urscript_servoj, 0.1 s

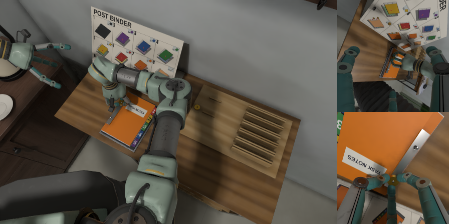R joints 67 23 -86 81 -140 100 154, 529 -118 51, -2 -2 -100, 59 81 -3, 18, tips 0 -16 145, 15 9 146, -17 6 145. L joints 75 29 -73 67 -91 80 -58, 618 66 234, 2 -71 -71, 42 -64 65, 142, tips 0 82 147, 71 -41 147, -71 -41 147. Torso joints 485. Base. Camera 99 -289 866, 40 -3 -92, -14 -99 -3
servoj([1.1779, 0.4070, -1.5023, 1.4185, -2.4501, 1.7500, 2.6838]) # right
rq_move(222) # right
set_thumb([0.000, -0.016, 0.145]) # right
set_index([0.015, 0.009, 0.146]) # right
set_middle([-0.017, 0.006, 0.145]) # right
servoj([1.3116, 0.5110, -1.2675, 1.1773, -1.5933, 1.3925, -1.0164]) # left
rq_move(0) # left
set_thumb([0.000, 0.082, 0.147]) # left
set_index([0.071, -0.041, 0.147]) # left
set_middle([-0.071, -0.041, 0.147]) # left
set_torso([0.485])
set_base([0.000, 0.000, 0.0000])

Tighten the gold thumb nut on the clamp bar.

servoj([1.1697, 0.4093, -1.4906, 1.4242, -2.4666, 1.7556, 2.7432]) # right
rq_move(250) # right
set_thumb([-0.001, 0.004, 0.134]) # right
set_index([-0.011, -0.003, 0.129]) # right
set_middle([0.006, -0.008, 0.129]) # right
servoj([1.3124, 0.5099, -1.2681, 1.1754, -1.5930, 1.3942, -1.0172]) # left
set_base([0.000, 0.000, 0.0003])
